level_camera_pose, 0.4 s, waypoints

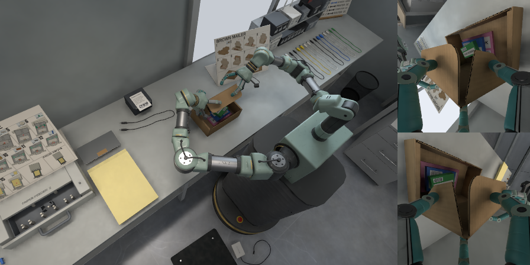R 299 1000 825, -57 68 -46, -68 -71 -21, 105, tips 0 -60 147, 53 32 146, -52 30 146. L 175 1001 728, 58 68 44, -37 70 -61, 105, tips 0 60 147, 54 -32 146, -51 -30 146. Base. Camera 1190, 11 87 48, 99 -12 0
R575750456443568454432429479105t500500500i500500500m500500500 L544750432558568544463570439105t500500500i500500500m500500500 B500500500

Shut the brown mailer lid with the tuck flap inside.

R580759453446565447442425468107t500499500i500498501m498501500 L546759426564566540454574451107t500501500i500502501m498499500
